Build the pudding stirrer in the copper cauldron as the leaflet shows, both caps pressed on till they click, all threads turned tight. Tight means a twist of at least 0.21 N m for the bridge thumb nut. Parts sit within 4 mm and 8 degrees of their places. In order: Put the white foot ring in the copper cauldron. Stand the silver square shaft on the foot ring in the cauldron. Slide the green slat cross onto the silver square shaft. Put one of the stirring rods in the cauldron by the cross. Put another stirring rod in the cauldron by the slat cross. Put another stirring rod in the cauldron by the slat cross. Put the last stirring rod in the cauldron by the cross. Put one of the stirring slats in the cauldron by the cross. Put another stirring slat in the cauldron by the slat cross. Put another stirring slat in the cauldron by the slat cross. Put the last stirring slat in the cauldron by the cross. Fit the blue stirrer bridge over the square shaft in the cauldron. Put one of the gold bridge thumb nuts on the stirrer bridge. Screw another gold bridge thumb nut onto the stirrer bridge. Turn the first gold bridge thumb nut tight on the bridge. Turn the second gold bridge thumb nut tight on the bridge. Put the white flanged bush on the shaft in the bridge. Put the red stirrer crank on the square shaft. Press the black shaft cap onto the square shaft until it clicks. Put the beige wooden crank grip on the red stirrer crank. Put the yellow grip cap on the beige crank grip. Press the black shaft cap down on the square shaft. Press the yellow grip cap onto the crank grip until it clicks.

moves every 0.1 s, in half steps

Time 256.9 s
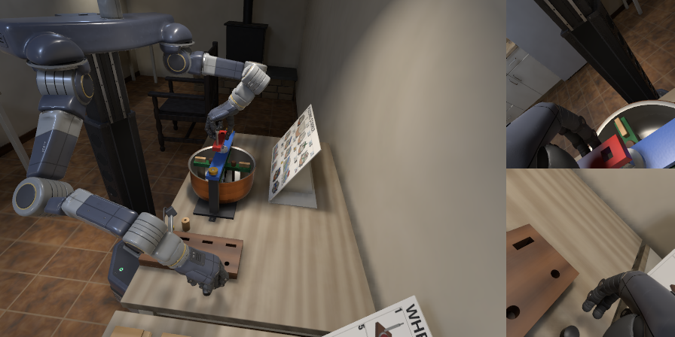C535 R480659347500600500600500507044t515517624i524576625m506576625r490540566l478539559e382611369 L480609454501600496600499492023t515474625i524436626m506436625r490457556l478458551e507572524

hold
R499498503
R499498503
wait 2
L498508501
L498518501497500499500
L498522501
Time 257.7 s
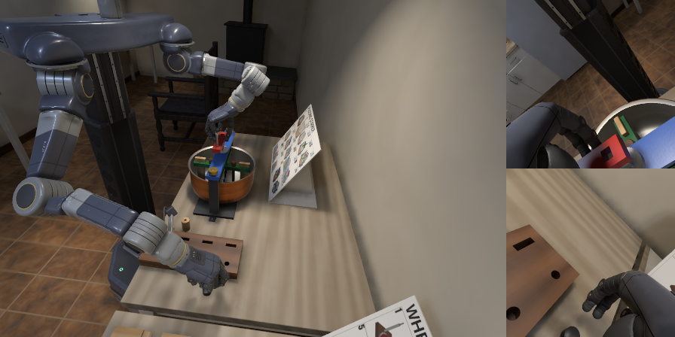C535 R480659347500600500600500507044t515517624i524576625m506576625r490540566l478539559e382611369 L480611454501600495600498492023t515474625i524436626m506436625r490457556l478458551e507573525

L499522503
L499520503
L498516501
L498516501
L499518503e499502498
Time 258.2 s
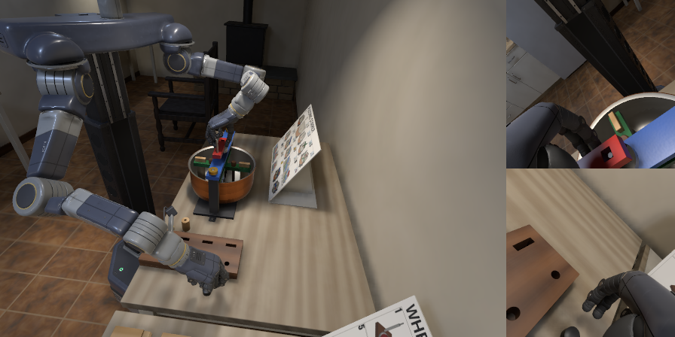C535 R481659347500600500600500507044t515517624i524576625m506576625r490540566l478539559e382611369 L480617454501600495600498492023t515474625i524436626m506436625r490457556l478458551e506577525

L499518503i498509497m500507497
L498518501
R499498503 L498512501
hold
hold
